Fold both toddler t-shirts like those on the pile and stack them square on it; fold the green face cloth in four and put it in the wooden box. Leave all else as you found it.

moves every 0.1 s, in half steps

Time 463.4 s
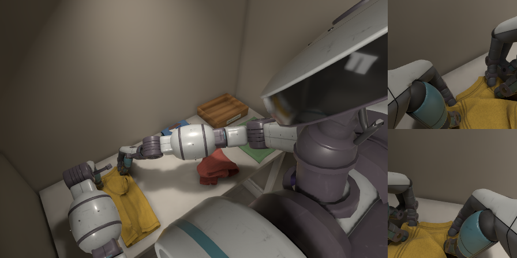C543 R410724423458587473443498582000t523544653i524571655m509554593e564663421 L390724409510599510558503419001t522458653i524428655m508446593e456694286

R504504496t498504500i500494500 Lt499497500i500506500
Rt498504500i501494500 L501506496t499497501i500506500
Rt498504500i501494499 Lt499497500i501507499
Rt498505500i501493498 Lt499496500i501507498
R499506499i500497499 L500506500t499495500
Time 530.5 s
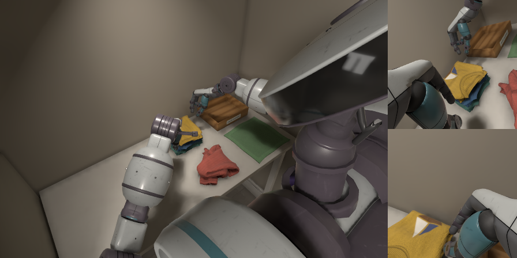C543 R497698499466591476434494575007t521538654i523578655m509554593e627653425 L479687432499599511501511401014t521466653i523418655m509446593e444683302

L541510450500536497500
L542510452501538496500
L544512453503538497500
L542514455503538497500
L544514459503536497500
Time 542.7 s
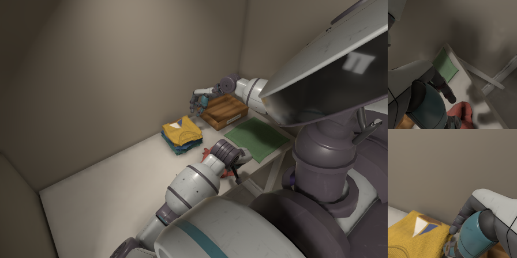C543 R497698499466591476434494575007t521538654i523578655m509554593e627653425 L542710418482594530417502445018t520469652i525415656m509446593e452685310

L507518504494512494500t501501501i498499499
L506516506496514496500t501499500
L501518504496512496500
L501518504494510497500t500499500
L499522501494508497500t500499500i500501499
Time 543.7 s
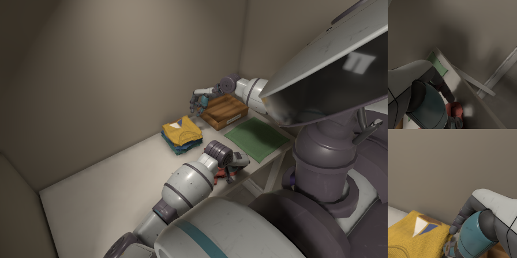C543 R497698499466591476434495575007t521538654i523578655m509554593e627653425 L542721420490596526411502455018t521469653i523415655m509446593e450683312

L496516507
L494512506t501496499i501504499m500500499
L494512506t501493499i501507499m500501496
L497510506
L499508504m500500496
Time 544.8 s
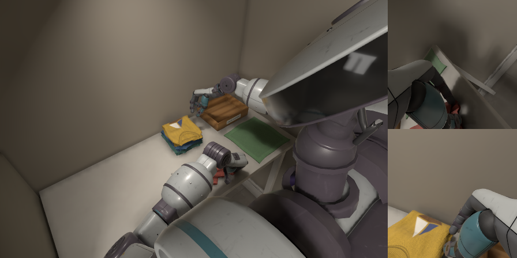C543 R497698498466591476434495575007t521538654i523578655m509554593e627654425 L541724422489596526411502455009t521463653i524421654m509446585e451683312

Lt502484496i502515496m500500499
Lt503478493i503521494m500500496
Lt503481493i503517494
Lt502485495m500500496
Li502514495m500500497
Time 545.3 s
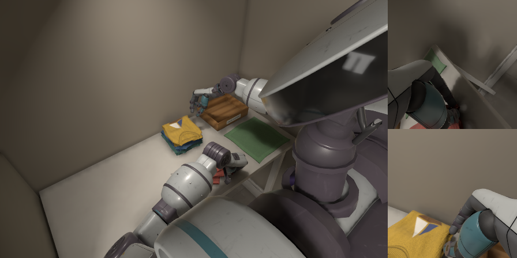C543 R497698499466591476434495575007t521538654i523578655m509554593e627653425 L541724422489596526411502455000t522453651i525431652m509445582e451683312

Lt502484495i502515495m500499497
Lm500499498
L500502500t502483494i503516494
Lt502482494i503517494
Lm500500499
Lt502481493i503517493
Lt502480493i503518493
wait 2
Lt502479492i503519492
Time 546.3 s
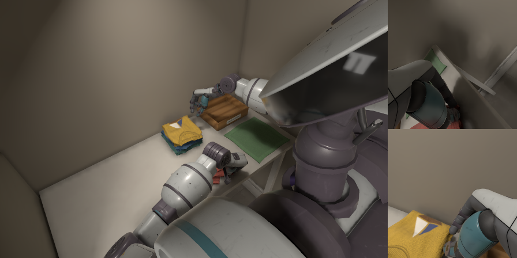C543 R497698498466591476434495575007t521538654i523578655m509554593e627653425 L541724422490596526411503455000t522453652i525432653m509444578e451683312

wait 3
L499488499
L500474497
L500464497t502482494i503517494
L499462496t501489497i502510497
L499462496t501492498i501507498
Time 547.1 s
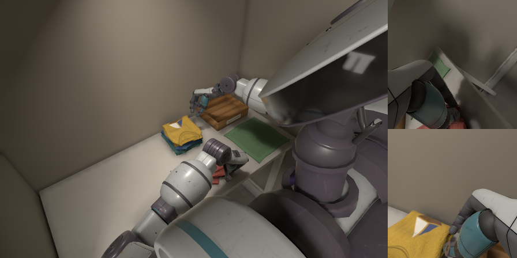C543 R497698499466591476434494575007t521538654i523578655m509554593e627653425 L541718421490596526411503455000t522453652i525432654m509444578e449682313

L500462497
L500464497t501491497i501508497
L500466497
L500478497
hold
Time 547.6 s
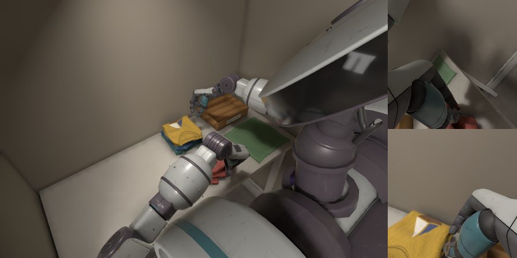C543 R497698499466591476434495575007t521538654i523578655m509554593e627653425 L541709420490596526411502455000t522453652i525432654m509444578e448680315

hold
hold
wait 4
Le516514490
Le538534479
Le556546471
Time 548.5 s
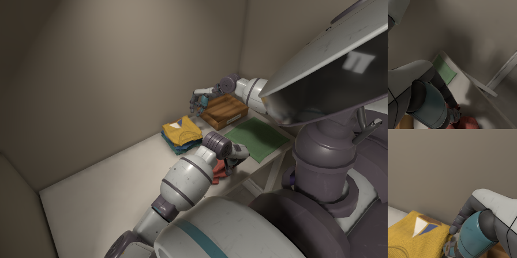C543 R497698499466591476434495575007t521538654i523578655m509554593e627653425 L541709420490596526411503455000t522453652i525432654m509444578e451682313

L501500499t501490497i501509497e563548470
L501500499e566544470
Lt501491497i501508497e571542471
Le573540474
L503500500t501490497i501509497e575536476
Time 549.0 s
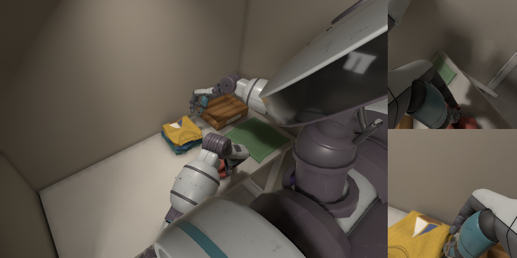C543 R497698499466591476434495575007t521538654i523578655m509554593e627653425 L541709420490596526411503455000t522453652i525432654m509444578e468693306

Lt501487496i502511496e576532477
Lt501490497i501509497e559522486
hold
Lt501491497i501508497
hold
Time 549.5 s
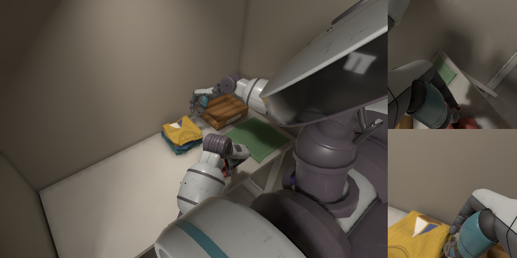C543 R497698499466591476434494575007t521538654i523578655m509554593e627654425 L541709420490596526411503455000t522453653i525431654m509444578e479698303

L499500499500502500500
hold
hold
L489468500500490497500e493498501
L479436499500480492500e469488509
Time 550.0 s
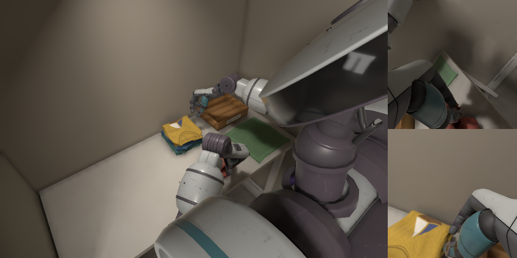C543 R497698499466591476434495575007t521538654i523578655m509554593e627654425 L540705420490596526412504452000t521453653i525431654m509444578e478698303

L469416497500474489500t501490497i502509497e452480514
L466422497499476487500e442476516
L465424499499476487500t501491497i501508497e445476516
L465424499499476487500t501490497i501509497e434468519
L463424497500476489500t501491497i501508497e422460519
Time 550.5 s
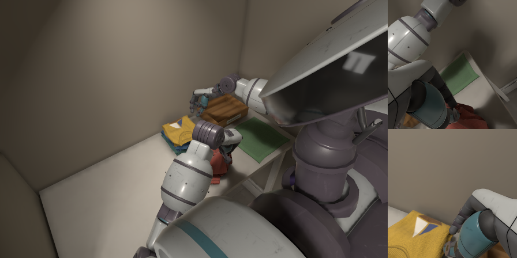C543 R497698499466591476434495575007t521538654i523578655m509554593e627653425 L531685419495597523425512434000t521453652i525431654m509444578e465692307

L458428497500476489500t502490497i502509497e429462514
L456430496500476489500e434462513
L456432496500476489500t502491497i501508497e448468507
L453434496503474489500e465480499
L453436496507474487500
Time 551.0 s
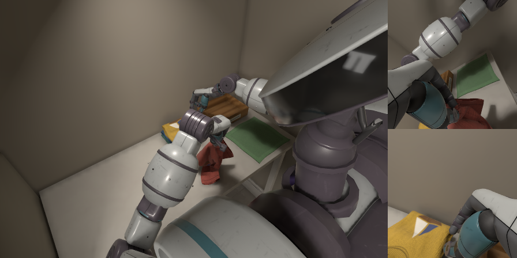C543 R497698499466591476434494575007t521538654i523578655m509554593e627653425 L520668418500597524443520420000t521453652i525432654m509444578e450683309

L450438493510474490500t502490497i501509497
L448438493511476491500t502487496i502512496
L445440493510476490500t503485495i503514495
L443442495510476490500t503483494i503516494
L441442495510474490500t504480493i503519493
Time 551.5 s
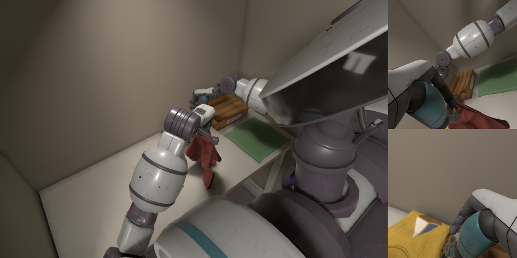C543 R497698499466591476434495575007t521538654i523578655m509554593e627653425 L507653417504594533463532413000t520453652i526432654m509444578e447684305

L439444493510474490500t504478491i503521491
L435448492510474490500
L432448492510474490500t504477492i502521491
L431448493511474491500
L435454495511476491500
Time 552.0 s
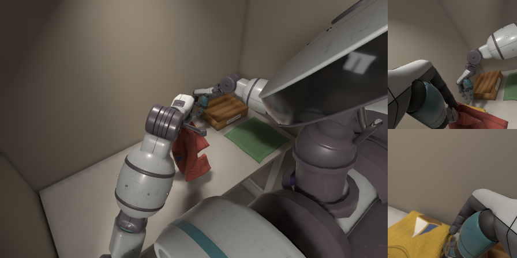C543 R497698499466591476434494575007t521538654i523578655m509554593e627653425 L490639415504591542487542410000t518452652i525432654m509444578e445684302

L459472496
L483490497503494497500t505477491i504523490
L497498500500498500500
Lt505477491
Li496520491
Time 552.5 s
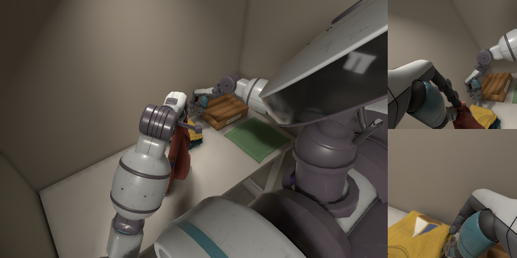C543 R497698499466591476434495575007t521538654i523578655m509554593e627653425 L486637415504590544492544411000t517447651i534436654m509444578e444684300

hold
Li497519491
Li504521491
hold
hold
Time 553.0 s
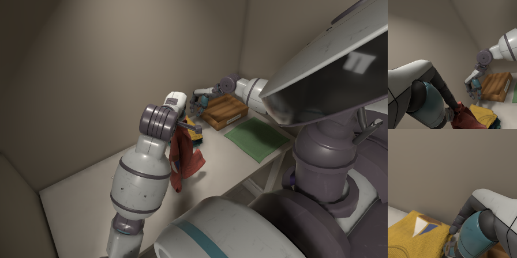C543 R497698499466591476434495575007t521538654i523578655m509554593e627653425 L486637415504590544492544411000t512447650i525434654m509444578e444684300

Li504522490
hold
hold
hold
hold
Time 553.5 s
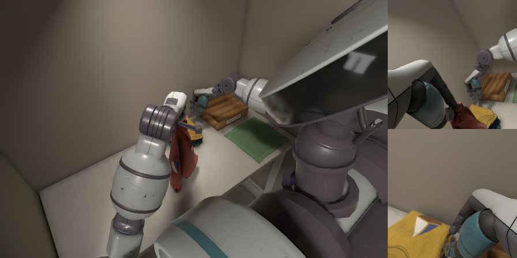C543 R497698499466591476434495575007t521538654i523578655m509554593e627653425 L486637415504590544492544411000t511447650i525434654m509444578e444684300

hold
hold
hold
hold
hold
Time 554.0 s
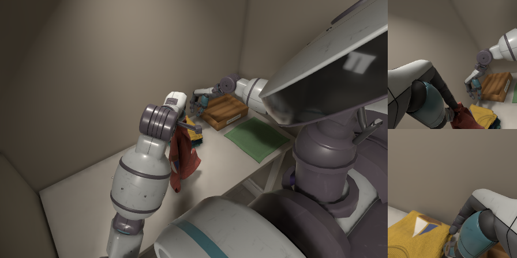C543 R497698499466591476434495575007t521538654i523578655m509554593e627653425 L486637415504590544492544411000t511447650i525434654m509444578e444684300

hold
hold
hold
hold
hold
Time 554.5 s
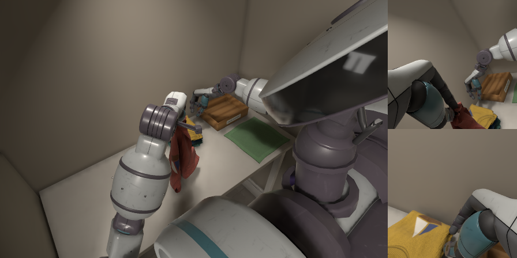C543 R497698499466591476434495575007t521538654i523578655m509554593e627653425 L486637415504590544492544411000t511447650i525434654m509444578e444684300

hold
hold
L476484499506496500500
L453468496510490501500
L438456495511488500500
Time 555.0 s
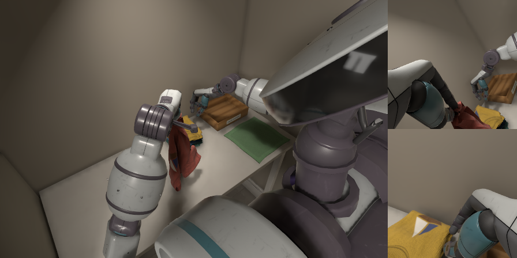C543 R497698499466591476434495575007t521538654i523578655m509554593e627653425 L480633415502588548495548412000t512447650i525434654m509444578e443683299

L439456496511488500500e487494493
L439458496511490500500
L441460497511488503500
L439458496511488503500
L439458496513488501500
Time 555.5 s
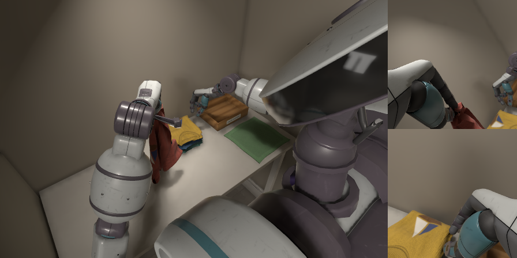C543 R497698499466591476434495575007t521538654i523578655m509554593e627653425 L465622414496583556503556417000t512447650i525434654m509444578e438681297

L439458496511488500500
L439460496511488500500
L439458496513488501500
L439460496513488501500
L442458496511488503500
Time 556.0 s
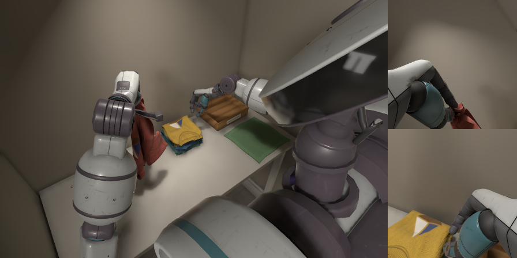C543 R497698499466591476434495575007t521538654i523578655m509554593e627653425 L449611414490577563511564424000t512447650i525434654m509444578e434678295

L445462496510490501500
L463476497507494501500
L483490500
L499498501501498501500
hold
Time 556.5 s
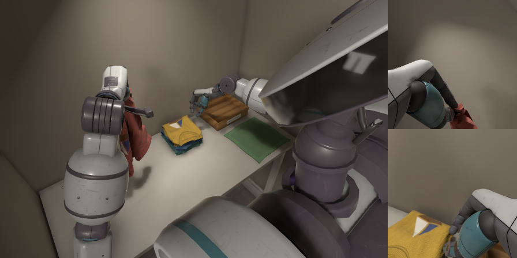C543 R497698499466591476434495575007t521538654i523578655m509554593e627653425 L443607413487574566514567427000t512447650i526434654m509444578e432677295

hold
hold
hold
hold
hold
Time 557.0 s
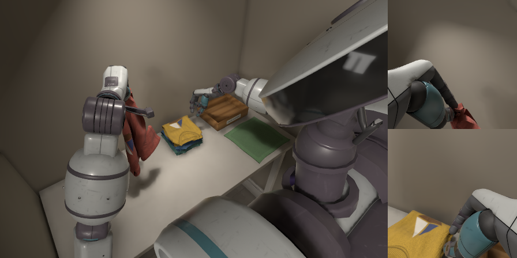C543 R497698499466591476434495575007t521538654i523578655m509554593e627653425 L443607413487574566514567427000t512447650i526434654m509444578e433677295

hold
hold
hold
hold
hold
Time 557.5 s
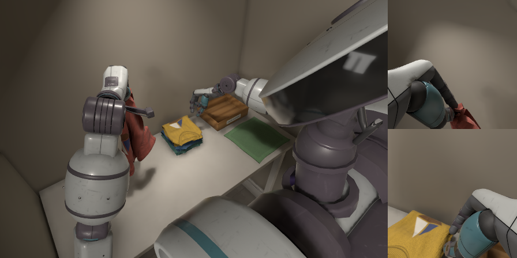C543 R497698499466591476434495575007t521538654i523578655m509554593e627653425 L443607413487574566514567427000t512447650i526434654m509444578e433677295

hold
hold
hold
hold
hold
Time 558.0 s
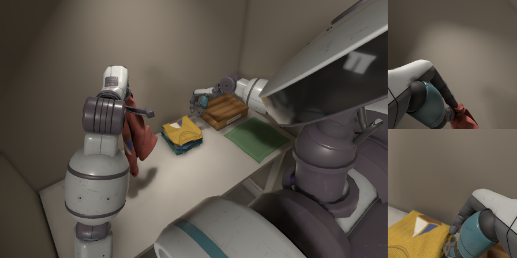C543 R497698499466591476434495575007t521538654i523578655m509554593e627653425 L443607413487574566514567427000t512447650i526434654m509444578e433677295

hold
hold
hold
hold
hold
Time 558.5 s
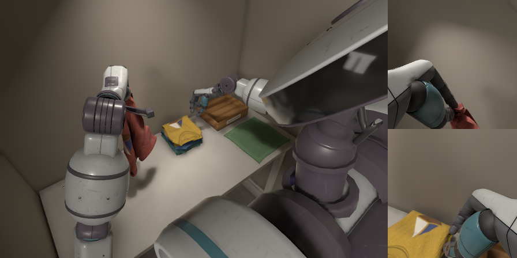C543 R497698499466591476434495575007t521538654i523578655m509554593e627653425 L443607413487574566514567427000t512447650i526434654m509444578e433677295

hold
hold
hold
hold
hold
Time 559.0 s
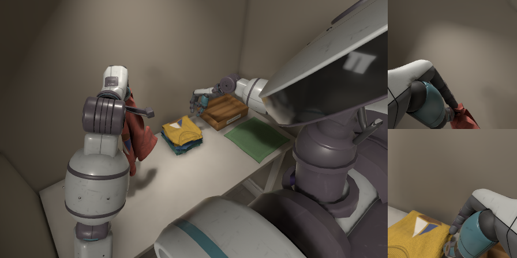C543 R497698499466591476434495575007t521538654i523578655m509554593e627653425 L443607413487574566514567427000t512447650i526434654m509444578e433677295

hold
hold
hold
hold
hold
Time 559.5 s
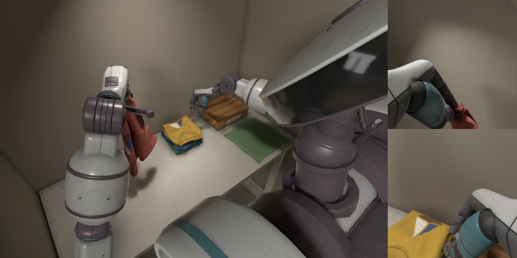C543 R497698499466591476434495575007t521538654i523578655m509554593e627653425 L443607413487574566514567427000t512447650i526434654m509444578e433677295

hold
hold
hold
hold
hold
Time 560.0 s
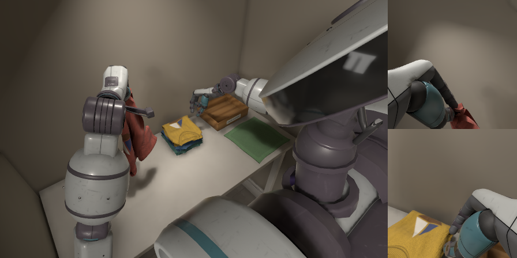C543 R497698499466591476434495575007t521538654i523578655m509554593e627653425 L443607413487574566514567427000t512447650i526434654m509444578e433677295

hold
hold
hold
R500498497499500501500
R497486483492500506500t500496499i499504500
R493474468486500511500t500493499i499507500
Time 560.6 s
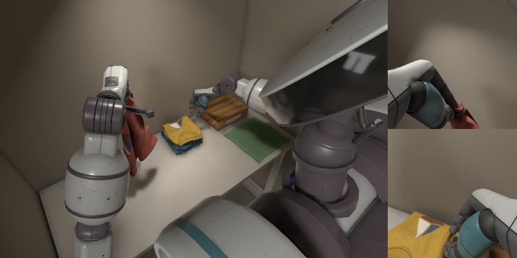C543 R497696496464589473434496575010t521537653i523579655m509554593e627654424 L443607413487574566514567427000t512447650i526434654m509444578e433677295

R491466458483500514500t500490500i499510500 L501500499
R490466456482500516500t500489500i499511500
R490468456482500516500t500488500i499511500
R487472456482500516500t500489500i499511500
R487474456482500516500i499507500
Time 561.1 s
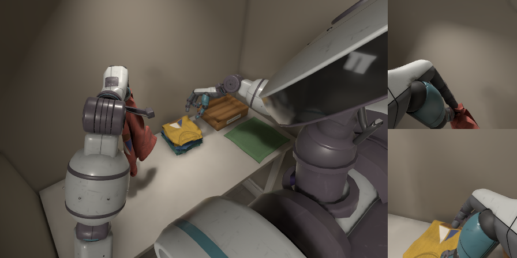C543 R494688485452579461435498576034t521520653i522596655m509554593e631655422 L443607413487574566514567427000t512447650i526434654m509444578e433677295

R484476456482500516500
R481478456482498516500
R481480456485496516500
R480480455485496516500
R480482455485494516500
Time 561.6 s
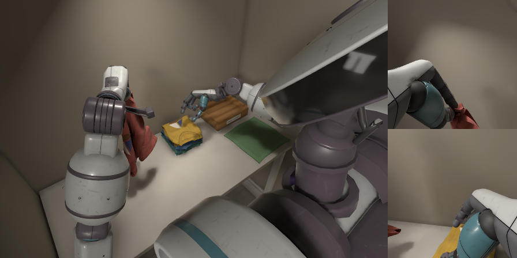C543 R489682473444565449433500574038t521518653i521598655m509554593e632659418 L443607413487574566514567427000t512447650i526434654m509444578e433677295

R477482455485494516500
R477484455485494516500
R476486453486494514500
R473486453486492514500
R471486452485492516500
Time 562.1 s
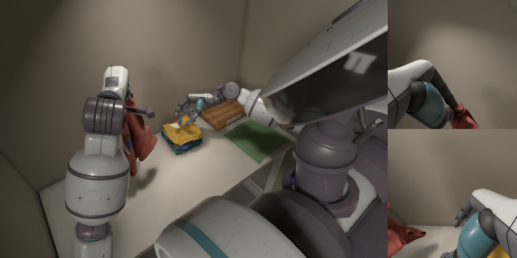C543 R482677461440551439429500570038t521518653i521598655m509554593e630665414 L443607413487574566514567427000t512447650i526434654m509444578e433677295

R471490452485494516500
R470492451485494516500
R470492456486494514500e482524485
R480494472e487514490
Re496506496
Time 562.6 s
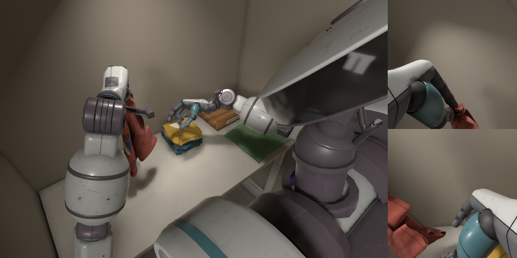C543 R476675451438538432426500567038t521518653i521598655m509554593e626671410 L443607413487574566514567427000t512447650i526434654m509444578e433677295

R500498500499500501500
hold
hold
hold
hold
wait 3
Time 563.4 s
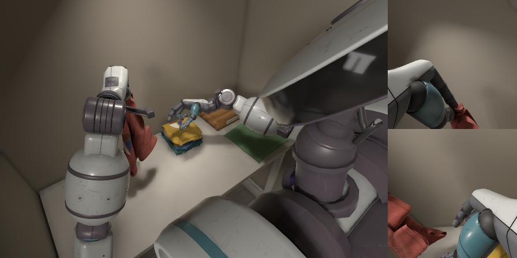C543 R476675451438537431426500567038t521518653i521598655m509554593e625672409 L443607413487574566514567427000t512447650i526434654m509444578e433677295

R486512489490498501500
R474522477480496503500
R466530469475496503500
R467524470476496504500
R469522472475496506500
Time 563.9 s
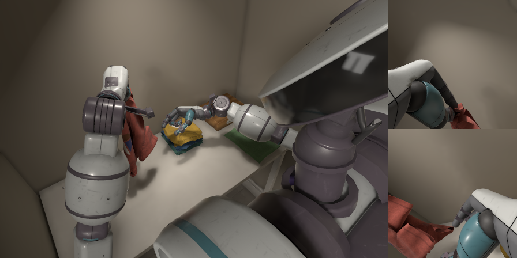C543 R470679445439523424424509564038t521518653i521598655m509554593e619676406 L443607413487574566514567427000t512447650i526434654m509444578e433677295

R470522470475496506500
R472520472475496503500
R473518470475496503500
R474514472475496506500
R474512472476496504500
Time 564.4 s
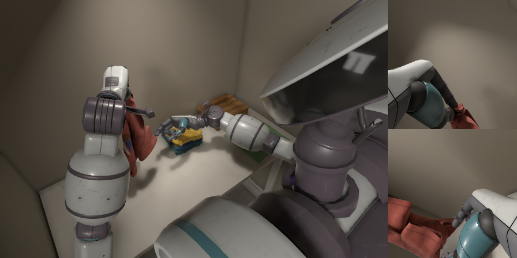C543 R463683437442503419421520558038t521518653i521598655m509554593e611683401 L443607413487574566514567427000t512447650i526434654m509444578e433677295

R474508472480496503500
R474502472487498501500e484508493
R477502472
R480500472
R481500470
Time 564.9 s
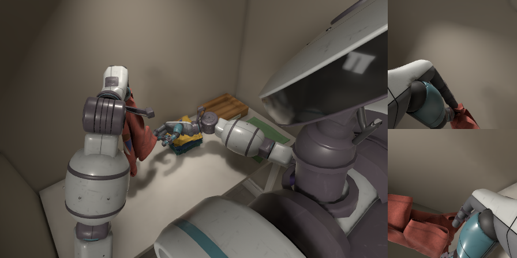C543 R457683430443496418420523555038t521518653i521598655m509554593e607685399 L443607413487574566514567427000t512447650i526434654m509444578e433677295

R480498472
R481496473
R483496475
R491498483
R496500493
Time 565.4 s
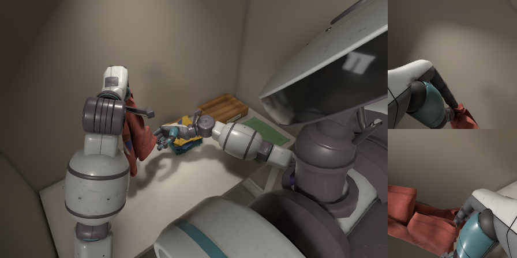C543 R453682424443496418420523555038t521518653i521598655m509554593e605687397 L443607413487574566514567427000t512447650i526434654m509444578e433677295

hold
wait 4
R501500501
hold
hold
R500502500
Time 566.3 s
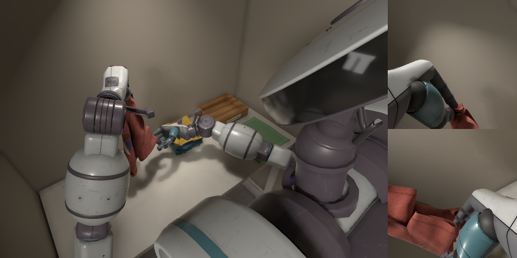C543 R453682425443496418420523555038t521518653i521598655m509554593e605687397 L443607413487574566514567427000t512447650i526434654m509444578e433677295

hold
hold
R494498494t500505500i500496500
R490496487t500506500i500495500
R487496482t500506500i500495500
